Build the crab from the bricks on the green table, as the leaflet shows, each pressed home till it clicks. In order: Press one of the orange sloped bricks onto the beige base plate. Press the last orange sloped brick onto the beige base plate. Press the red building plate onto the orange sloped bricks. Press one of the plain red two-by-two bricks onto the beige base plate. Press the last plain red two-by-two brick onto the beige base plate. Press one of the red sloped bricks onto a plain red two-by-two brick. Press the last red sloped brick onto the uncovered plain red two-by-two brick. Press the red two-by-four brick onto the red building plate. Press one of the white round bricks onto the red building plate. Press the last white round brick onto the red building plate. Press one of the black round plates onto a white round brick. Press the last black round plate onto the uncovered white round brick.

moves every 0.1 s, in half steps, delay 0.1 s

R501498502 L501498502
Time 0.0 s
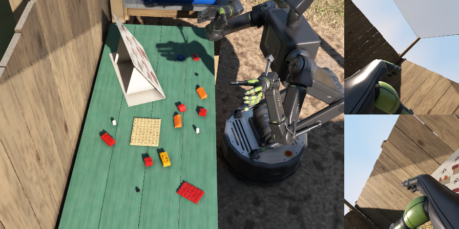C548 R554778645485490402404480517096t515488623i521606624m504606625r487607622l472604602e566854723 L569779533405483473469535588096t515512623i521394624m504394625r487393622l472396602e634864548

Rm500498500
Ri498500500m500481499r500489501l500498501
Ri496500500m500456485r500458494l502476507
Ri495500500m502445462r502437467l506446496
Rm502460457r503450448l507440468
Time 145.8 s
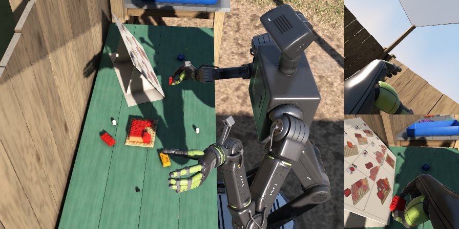C548 R507850615431572501500499600015t517527624i516567625m507545563r490543556l478542551e614826609 L503720405402484490484535592096t515512623i521394624m504394625r487393622l472396602e568806408

R454502400498508501500e430546425
R454502400500506500500e430538420
R454504400500506500500e432528420
R456506399500508500500e426516434
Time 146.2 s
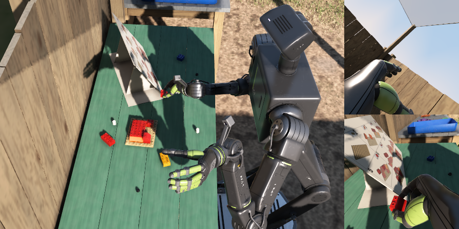C548 R496851594431572504506500600015t517527624i516567625m507545563r490543556l478542551e598835592 L503721405402484490484535592096t515512623i521394624m504394625r487393622l472396602e568806408

R456508401500508500500e415504459
R456512406500508500500e417498462
R463516420500506500500e436498451
R471516436498504501500e459498447
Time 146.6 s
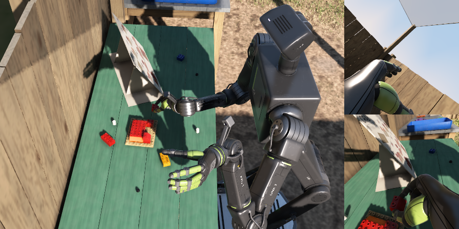C548 R487854573431572509512499599015t517527624i516567625m507545563r490543556l478542551e582835581 L502721404402484490485535592096t515512623i521394624m504394625r487393622l472396602e568806408

R482518458498502501500e476498460
R490518476e487498477
R497512490
hold
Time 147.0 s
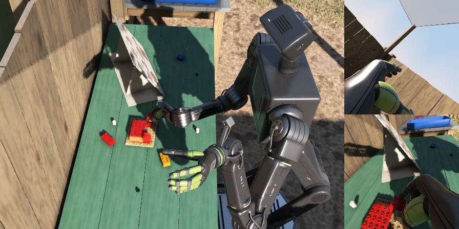C548 R484858566431572510513499599015t517527624i516567625m507545563r490543556l478542551e579835575 L503721404402484490485535592096t515512623i521394624m504394625r487393622l472396602e568806408

hold
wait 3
R502500504
R503500505500502500500
hold
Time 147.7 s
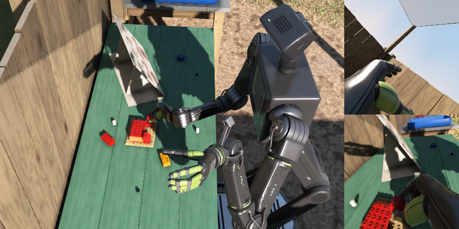C548 R484858567431572509513500599015t517527624i516567625m507545563r490543556l478542551e579835576 L503721404402484490485535592096t515512623i521394624m504394625r487393622l472396602e568806408

hold
hold
R502508504500496500500
R502518504500494500500
R502522504
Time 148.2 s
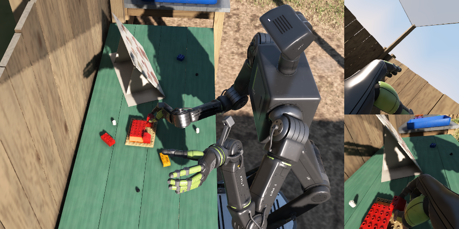C548 R484859567431572509512499599015t517527624i516567625m507545563r490543556l478542551e580835576 L503721404402484490485535592096t515512623i521394624m504394625r487393622l472396602e568806408

R501518502
R501512502
R499506503
R500504504
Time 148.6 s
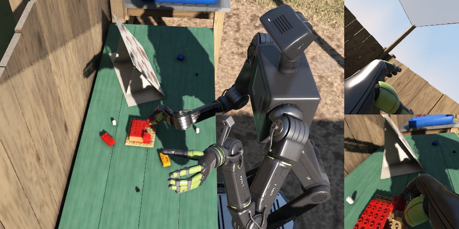C548 R484863567431572508511499599015t517527624i516567625m507545563r490543556l478542551e580835576 L503721404402484490485535592096t515512623i521394624m504394625r487393622l472396602e568806408

R500502504
R499500503
R497500504
R496500502
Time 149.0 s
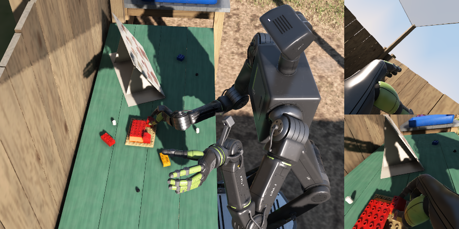C548 R483864568431572508511499599015t517527624i516567625m507545563r490543556l478542551e580835576 L503721404402484490485535592096t515512623i521394624m504394625r487393622l472396602e568806408

hold
R501500502
R501502502t500519494
hold
R503502501
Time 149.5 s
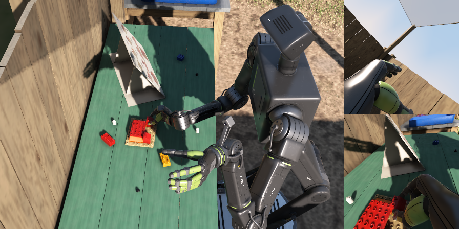C548 R483864568431572508511499599015t517527624i516567625m507545563r490543556l478542551e579835576 L503721404402484490485535592096t515512623i521394624m504394625r487393622l472396602e568806408

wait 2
R503500501t501522493i503477492
R503498501t501523493i503476492
hold
Rt501523492
hold
R503504501
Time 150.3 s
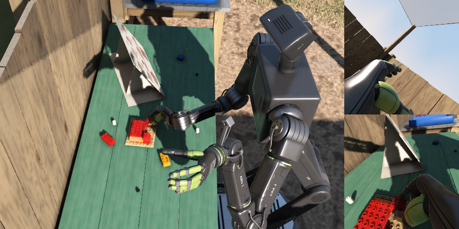C548 R483864568431572508511499599014t517527624i515567625m507545563r490543556l478542551e579835576 L503721404402484490485535592096t515512623i521394624m504394625r487393622l472396602e568806408

R503508501
R504514500499500498500
R505518502
R505518502496500497500
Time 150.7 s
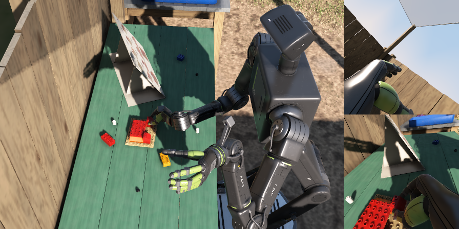C548 R483865568431572508511499599014t518527624i515568625m507545563r490543556l478542551e580835576 L503721404402484490484535592096t515512623i521394624m504394625r487393622l472396602e568806408

R508518503495500498500t498522493
R508518503492500497500
R506516504492500497500
R504516503492500497500
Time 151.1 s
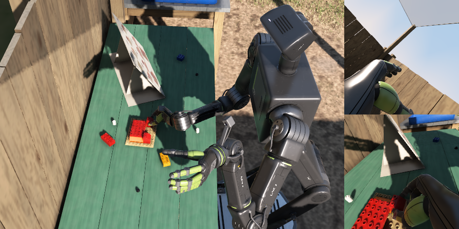C548 R483865568430571506511503599014t519527624i516567625m507545563r490543556l478542551e581835577 L503721404402484490484535592096t515512623i521394624m504394625r487393622l472396602e568806408

hold
hold
hold
R503510501503500496500
R503504501507500497500t497517495i502482494
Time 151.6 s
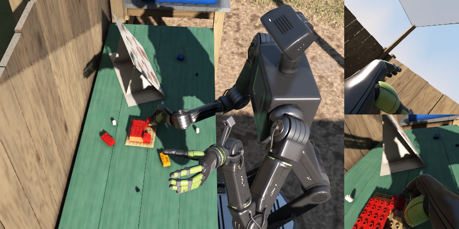C548 R483865568430571504511505599014t518527624i516567625m507545563r490543556l478542551e581835576 L503721404402483490485535592096t515512623i521394624m504394625r487393622l472396602e568806408

R502502499508500498500t499506499i501494499
R502500499506500499500t500499500i500501500
Rt500497500i500503500
R503498501t500495500i500504500
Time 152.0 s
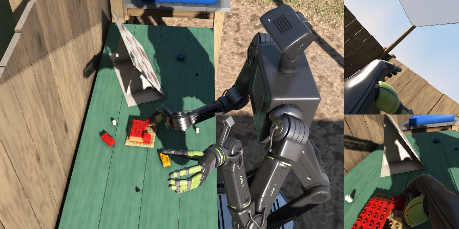C548 R483865567431572508511500599017t519526624i515570626m507545563r490543556l478542551e580835576 L502721404402484490485535592096t515512623i521394624m504394625r487393622l472396602e568806408

R501488502t498493500i500505500m500499505r500498504l501498502e495498507
R501476502t498493500i500506500m500498507r500499503l501498503
R501460502t498484500i500516500m500498507r500498507l500498505
R497448499500498500500t498481500i500518500m500500506l500499504
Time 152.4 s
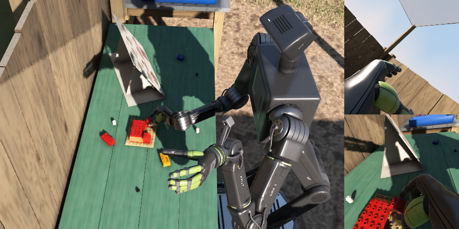C548 R483862567431572508511500599027t517518624i515576626m507543568r490542559l479540554e579835577 L502721404402484490485535592096t515512623i521394624m504394625r487393622l472396602e568806408

R483442493500488500500r500500504
R466446485500478500500m499500503r500500502l501500502e472492516
R452460479500472500500r500500502e457484534
R445474473500468500500i500501500l500500502e447476546
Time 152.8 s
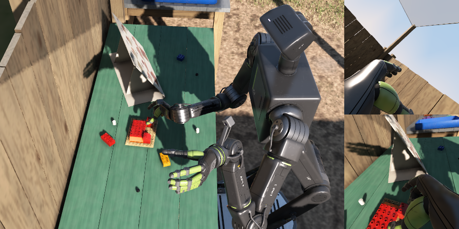C548 R478851564431572500500499600052t515500624i515593626m506543573r490541564l479539558e573833580 L503721404402484490485535592096t515512623i521394624m504394625r487393622l472396602e568806408

R441488471498464501500e451476537
R439496470498464501500r500499501e461482521
R440502469500464500500e466482512
R440506469500464500500
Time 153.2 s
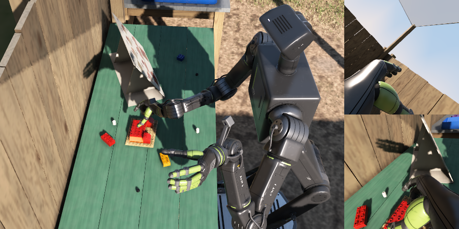C548 R465849557433572483474499597053t515500624i515593626m506543574r490540566l478539559e564828586 L502721405402484490485535592096t515512623i521394624m504394625r487393622l472396602e568806408

R440510472497466499500
R440514472497466499500
R441520471500464500500
R444524472500464500500
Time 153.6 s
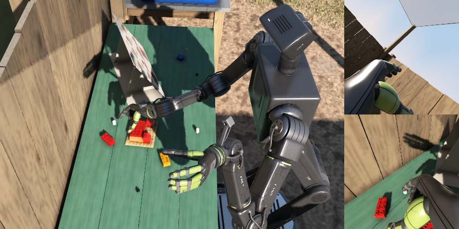C548 R452852549440572466450500587053t515500624i515593626m506543574r490540566l478539559e556824586 L502721404402484490485535592096t515512623i521394624m504394625r487393622l472396602e569806408

R454526478498470501500
R466528485498476501500
R483526493500482500500e482488504
R494522496500488500500e489492505
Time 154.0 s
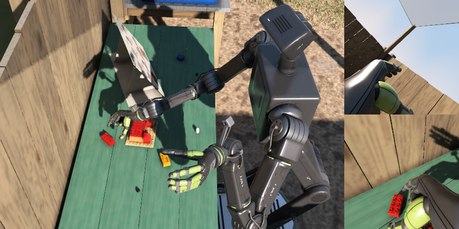C548 R442858544449572454433500574053t515500624i515593626m506543574r490540566l478539559e551820586 L502721404402484490485535592096t515512623i521394624m504394625r487393622l472396602e568806408

R498512501
hold
hold
hold
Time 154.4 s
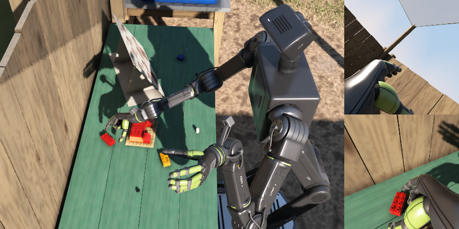C548 R442861543450572452431500572053t515500624i515593626m506543574r490540566l478539559e550820586 L503721404402484490485535592096t515512623i521394624m504394625r487393622l472396602e568806408

hold
R487512506
R474526510
R470530512498500501500
R476528510t500502500
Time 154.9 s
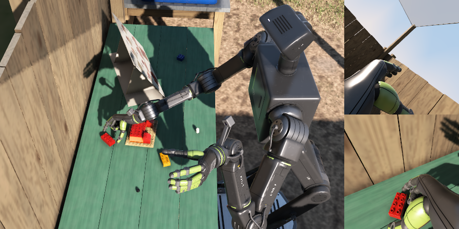C548 R437865545450572452431500572053t515500624i515593626m506543574r490540566l478539559e547818583 L502721404402484490485535592096t515512623i521394624m504394625r487393622l472396602e568806408

R486524507t500508501i500494501r500500499
R496518502t500502500i500497500r500501500
R504512503t500508500i500493500m500500499r500501499
R503508501t500498500i500501499m500501500r500500501
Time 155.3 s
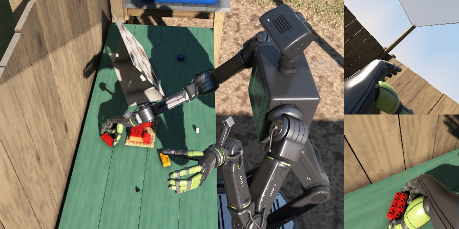C548 R435870545450572451430500572046t515505624i515589626m506543574r490541566l478539559e545817580 L503721404402484490485535592096t515512623i521394624m504394625r487393622l472396602e568806408

hold
hold
hold
Rt500510500i500487500
hold
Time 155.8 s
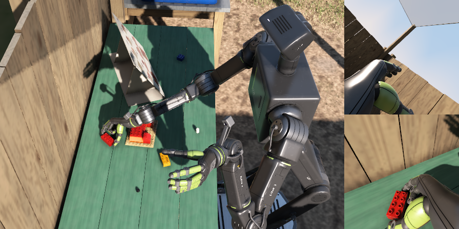C548 R435871545450572452431500572049t515503625i515590625m506544574r490540566l478539559e545817579 L502721404402484490485535592096t515512623i521394624m504394625r487393622l472396602e568806408

Rt500510500i500488500
Rt500502500i501496500r500500499
Rt500512499i501486499m501500498r500500497l501500498
Rt501523497i502477496m501500497
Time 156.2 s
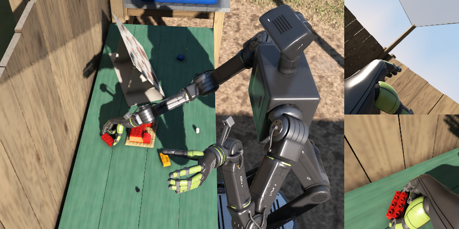C548 R435871545450572452431500572041t515508625i515583625m506544574r490540566l478539559e545817579 L503721404402484490485535592096t515512623i521394624m504394625r487393622l472396602e568806408

Rt501526497i502475496m500500497r500500497l501501497
Rt502528496i503473495m500500497r500500497
Rm500500497r500500497l501500498
Rm500500497r500500497l500500498
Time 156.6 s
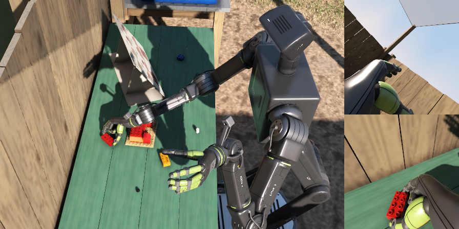C548 R435871545450572452431500572039t515509625i515581625m506544569r490540561l479540556e545817579 L503721404402484490485535592096t515512623i521394624m504394625r487393622l472396602e568806408

Rm500500497r500500497l500500498
R504492503
R503484501m500500497r500501497l500501498
R501472502
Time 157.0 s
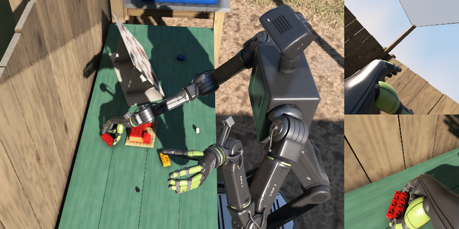C548 R435869545450572452431500572039t515509625i515581625m506544566r491540558l479540553e546817580 L502721404402484490485535592096t515512623i521394624m504394625r487393622l472396602e568806408

R501460502m500500497l500501498
R508450503500506500500m500501498r499501499
R518446505500518500500e511506513
R528450507500526500500
